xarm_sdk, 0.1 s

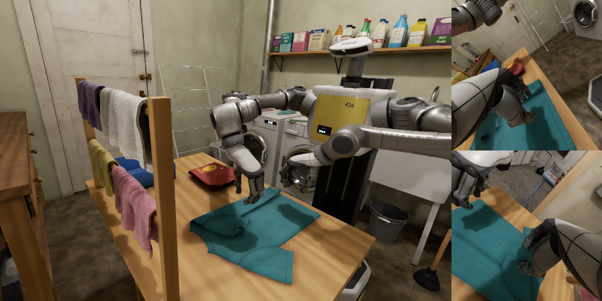R 705 18 915, 2 -10 -100, -6 99 -10, 34, tips 14 26 134, 25 76 135, 6 76 135, -11 76 132. L 501 64 895, 1 -8 -100, -5 100 -8, 34, tips 14 -25 134, 25 -75 135, 7 -76 135, -11 -76 131. Base. Camera 1122 397 1252, -62 -71 -34, -76 65 4
right.set_servo_cartesian([704.9, 17.9, 914.5, -174.4, 0.6, -176.3])
right.set_gripper_position(280)
right.move_thumb(14.5, 25.6, 134.0)
right.move_index(24.9, 75.8, 135.0)
right.move_middle(6.1, 76.1, 135.4)
right.move_ring(-11.2, 76.0, 131.6)
left.set_servo_cartesian([500.5, 63.5, 894.7, -175.4, 0.2, -177.3])
left.set_gripper_position(279)
left.move_thumb(14.4, -25.5, 134.1)
left.move_index(25.2, -75.5, 135.0)
left.move_middle(6.5, -75.9, 135.1)
left.move_ring(-11.2, -76.2, 131.3)
base.move(0.0, 0.0, 0.0)

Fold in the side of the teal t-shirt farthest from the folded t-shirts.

right.set_servo_cartesian([671.3, -22.2, 933.9, -177.5, 0.0, -177.8])
right.set_gripper_position(277)
right.move_thumb(14.8, 25.5, 134.0)
left.set_servo_cartesian([529.7, 100.0, 920.5, -178.1, -0.2, -175.8])
left.set_gripper_position(274)
left.move_thumb(14.8, -25.6, 133.4)
left.move_index(25.2, -75.5, 134.9)
left.move_middle(6.5, -76.0, 135.1)
base.move(-0.1, 0.1, 0.0)
